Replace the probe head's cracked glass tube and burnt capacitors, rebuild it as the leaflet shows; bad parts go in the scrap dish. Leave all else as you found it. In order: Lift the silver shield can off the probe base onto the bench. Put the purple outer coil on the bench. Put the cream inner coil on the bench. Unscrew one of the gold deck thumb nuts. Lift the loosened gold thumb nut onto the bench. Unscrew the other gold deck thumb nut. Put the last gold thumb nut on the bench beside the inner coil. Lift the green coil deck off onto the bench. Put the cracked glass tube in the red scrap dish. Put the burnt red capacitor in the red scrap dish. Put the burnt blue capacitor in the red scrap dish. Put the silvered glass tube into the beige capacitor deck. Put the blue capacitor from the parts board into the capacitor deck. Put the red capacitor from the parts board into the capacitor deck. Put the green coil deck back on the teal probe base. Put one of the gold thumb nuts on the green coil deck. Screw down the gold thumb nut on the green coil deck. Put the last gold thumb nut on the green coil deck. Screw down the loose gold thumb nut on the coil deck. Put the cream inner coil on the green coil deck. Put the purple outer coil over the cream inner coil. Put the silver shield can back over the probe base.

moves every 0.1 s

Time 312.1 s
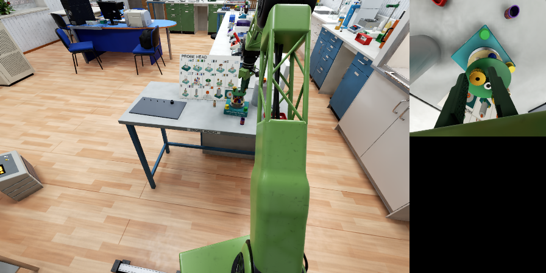C543 R562634493500600500436500423033e554513392

R500491500
R499482500
R494476501
R486477505500499500500
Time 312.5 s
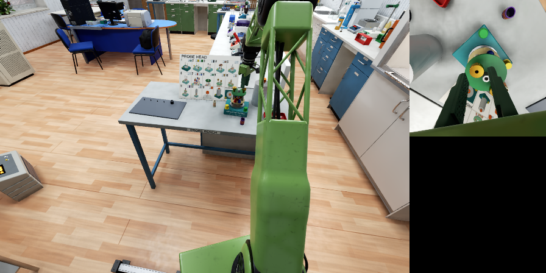C543 R561627493500600500436500423033e553511390

R474489509500498500500
R463504512500498500500
R458516513500498500500
R459521513500498500500
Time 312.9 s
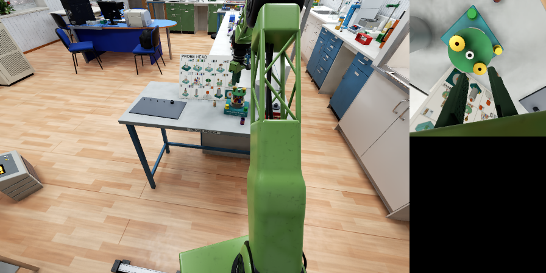C543 R549626497500600500438500422033e546514393

R463528512500498500500
R467534511500497500500
R470537509500497500500
R472537509500498500500
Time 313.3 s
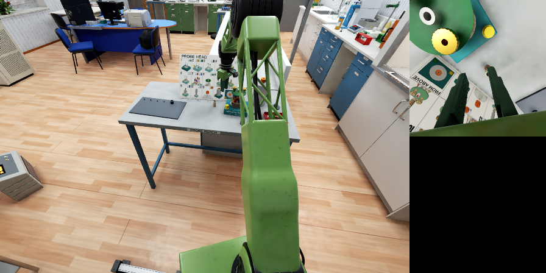C543 R533639502500600500441500419033e537522401

R474536508500498500500
R477532507
R483524506501498500500
R489517504
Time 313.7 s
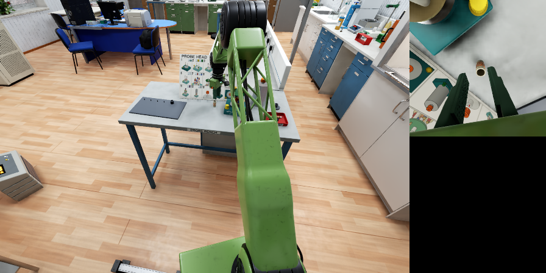C543 R522655506501600500444500417033e531531407

R493509502
R495505501
R498503501
hold
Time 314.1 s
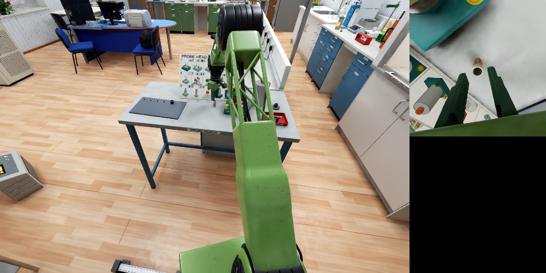C543 R519658506500600500444501417033e529533409

hold
hold
R500506499
R500512499
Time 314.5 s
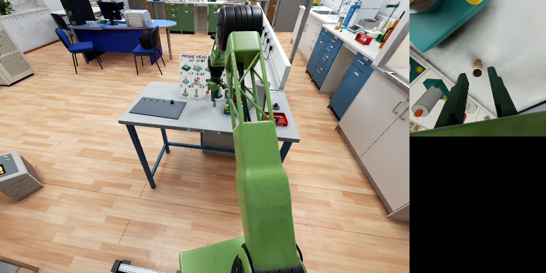C543 R519660506500600500444501417033e529533409

R500516500
R500516500
R500512500
R500506500
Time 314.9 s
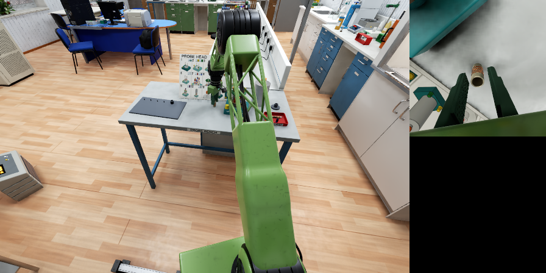C543 R519666506500600500444501417033e529536411

R500502500
R500501500
R500501500500500500482
R500500500
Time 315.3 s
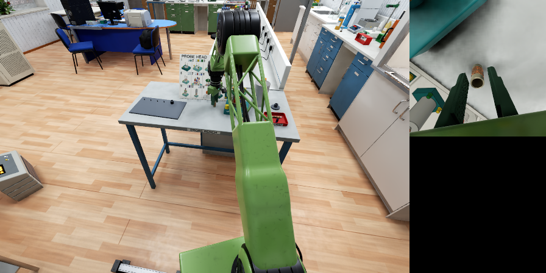C543 R519666506500600500444501417031e529537412

hold
hold
hold
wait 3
R500490500
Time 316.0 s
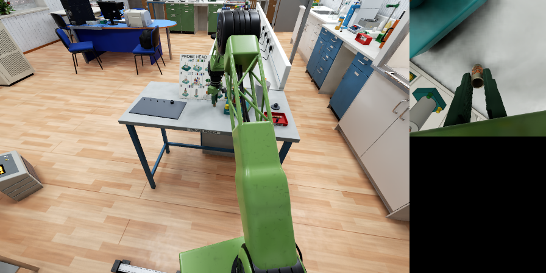C543 R519666506500600500444501417019e529537412

R500478500
R500463500
R501453500
R504448498499499500500
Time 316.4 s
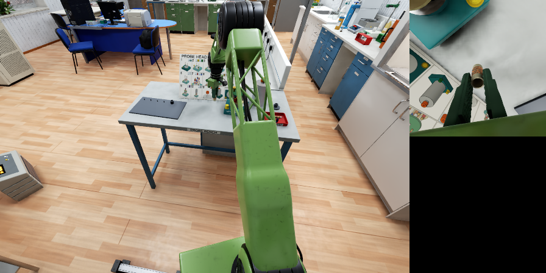C543 R519654506500600501444501417019e530530406

R509448497
R516451495500498500500
R522453492500497500500
R530459490500497500500
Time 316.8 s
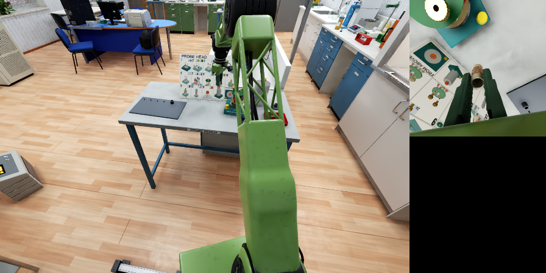C543 R526629504500600500447501415019e534519398

R537467488499497500500
R543475486499497500500
R545482485500497500500
R542490486500497500500
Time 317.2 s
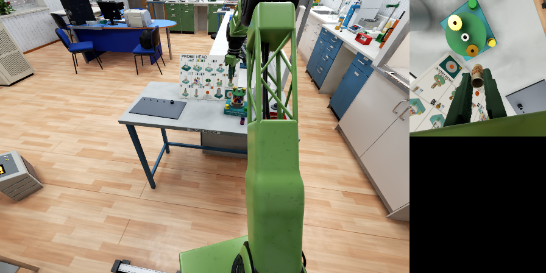C543 R544617498500600500451500413019e544511390

R535498488500498500500
R523508493500499500500
R511515497
R504515499
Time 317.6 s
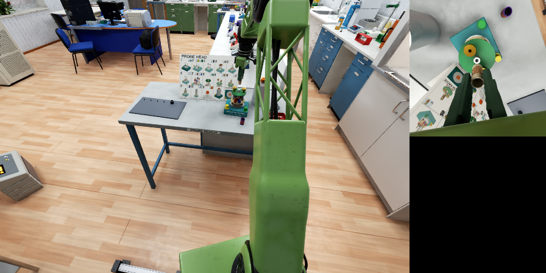C543 R555619495499600500453500412019e550510389

R501509500
R500503500500499500500
hold
hold
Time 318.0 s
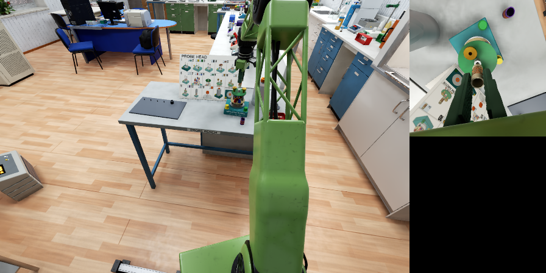C543 R555622494500600500454500411019e550510389

hold
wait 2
R500502500
R500504500
R500506500
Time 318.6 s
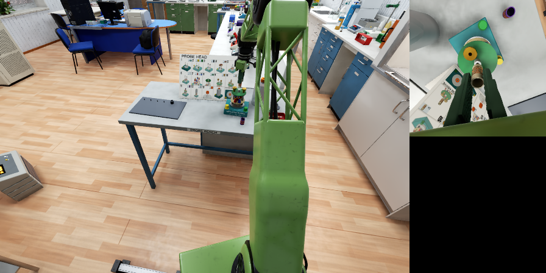C543 R555623494500600500453500411019e550511390

R500506500
R500505500
R500505500
R500505500
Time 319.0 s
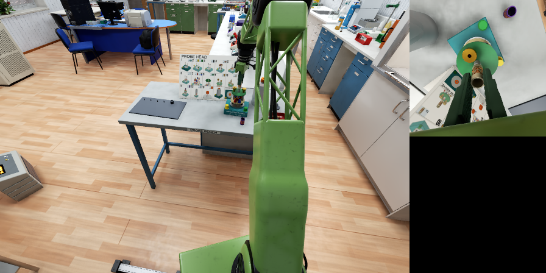C543 R555626494500600500453500411019e550511391

R500506500
R500506500
R500505500
R500505500
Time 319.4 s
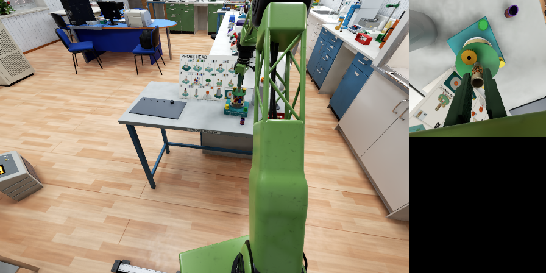C543 R555628494500600500453500411019e550512391

R500506500
R500506500
R500506500
R500505500
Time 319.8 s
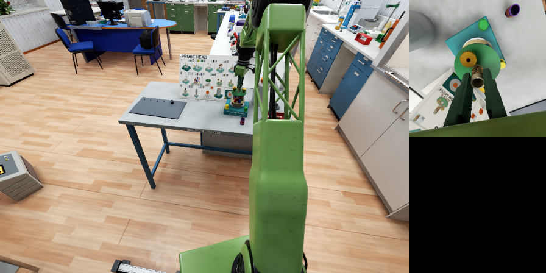C543 R555630494500600500453500411019e550513392

R500505500
hold
hold
R500500500500500500513
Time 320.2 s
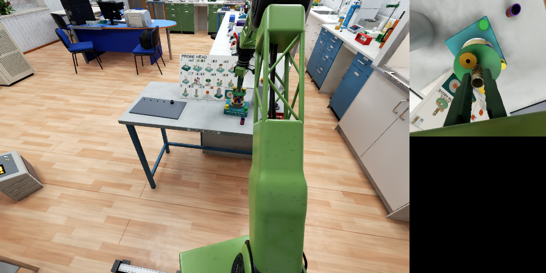C543 R555632494500600500453500411019e550513393

hold
hold
hold
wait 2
R500490500
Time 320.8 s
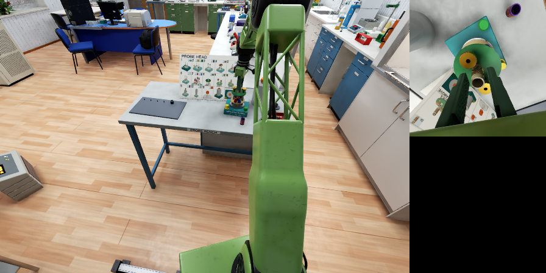C543 R555632494500600500453500411032e550513393

R500481500
R500476500
R500478501
R500484500
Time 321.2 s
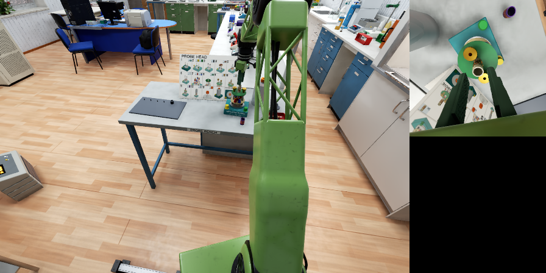C543 R555622495500600500453500411032e550511390

R500490499
hold
hold
hold
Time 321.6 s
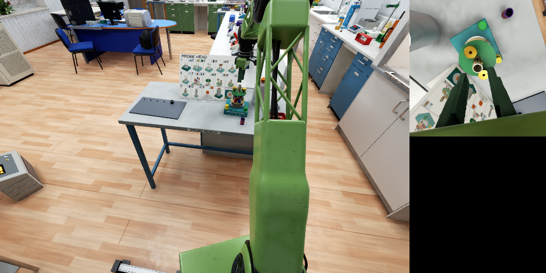C543 R555620494500600500453500411032e550510389

B499497495
B496490481
B493481465
B492477458
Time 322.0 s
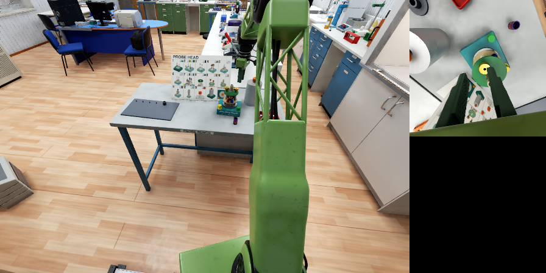C543 R555620494500600500453500411032e550510389

B493480465
R498499500 B497490482
hold
hold
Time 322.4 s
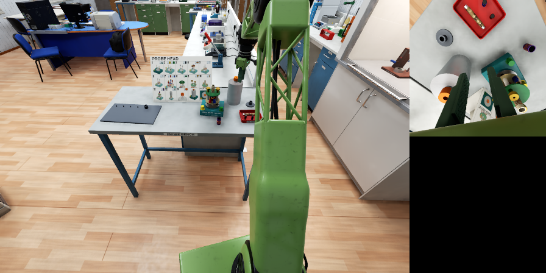C543 R555620494499600500453500412032e550510389

hold
hold
hold
R496505495500500500506
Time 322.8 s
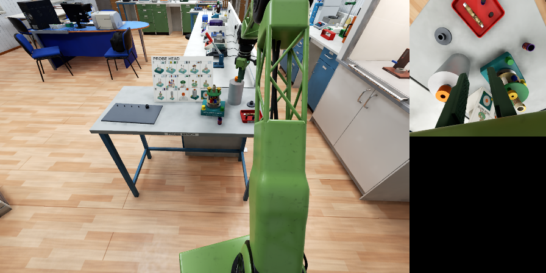C543 R555620495500600500453500411032e550510389

R491511489500499500500
R484519481500498500500
R479527475500498500500
R476530472500497500500
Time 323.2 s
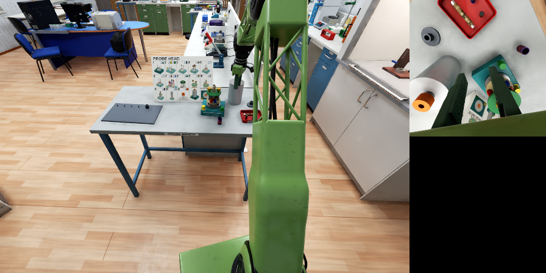C543 R549628487500600500455500410038e547507386

R475529472500497500500
R476529472500498500500
R476531472500497500500
R476532472500497500500
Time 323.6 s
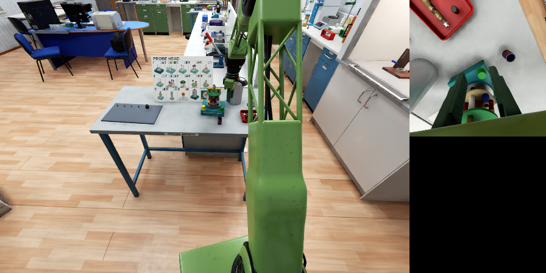C543 R538642474500600501460501409038e541505384

R477531473499498500500
R479530475499498500500
R482527479500498500500
R486520484500498500500
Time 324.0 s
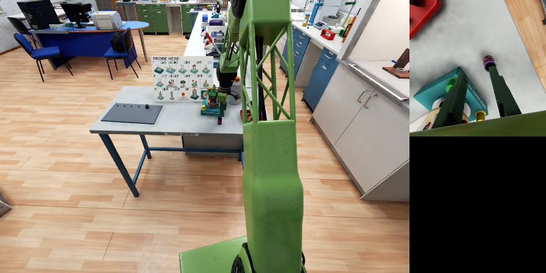C543 R529655463500600500463500407038e535507385

R490514489
R494509493
R497505496500499500500
R499502498
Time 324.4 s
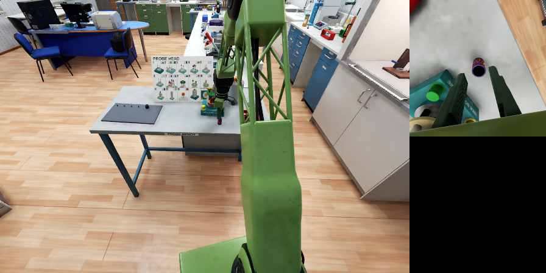C543 R526660460500600500464500407038e533507386

hold
hold
R499506500
R499513500
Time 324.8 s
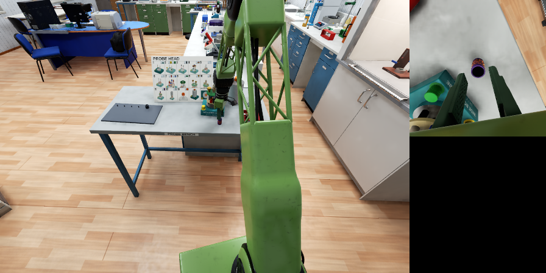C543 R525661460500600500464500407038e532508387

R500516500
R501515500
R500512500
R500507500
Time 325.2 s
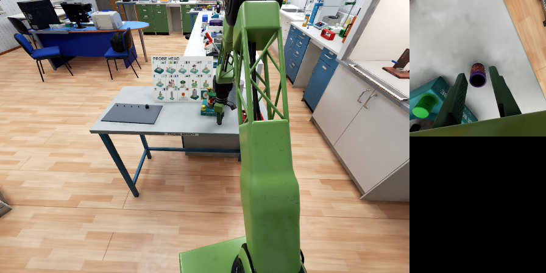C543 R526667459500600500464500407038e532511390

R500502500
hold
R500501500500500500482
R500500500
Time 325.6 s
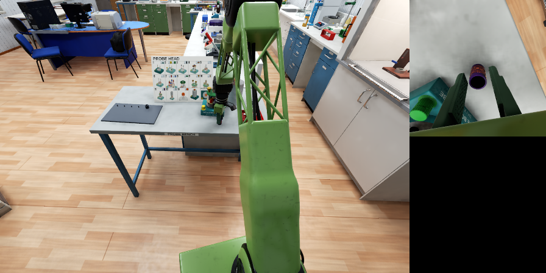C543 R526668459500600500464500407036e532512391

hold
hold
hold
hold
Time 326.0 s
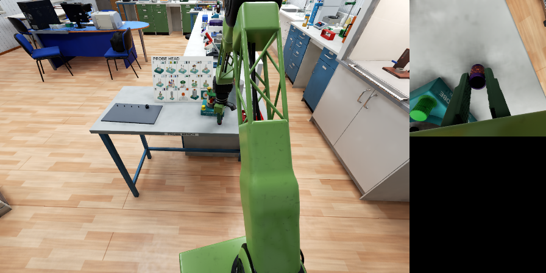C543 R526668460500600500464500407024e532512391

R500491500
R500480500
R500465499
R500455500
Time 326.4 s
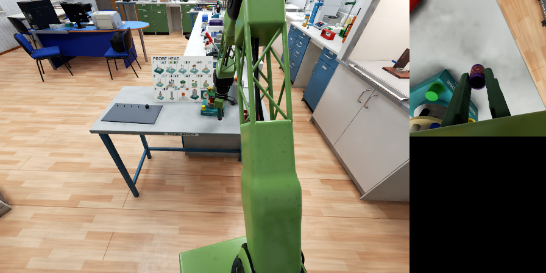C543 R526657459500600500464500407024e533507385

R500449500
R500449500
R500450500
R499451501
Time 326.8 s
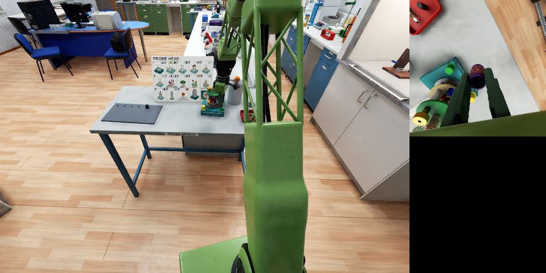C543 R526634460500600500464500407024e534497373

R498458505
R498467510
R497479513
R496486516
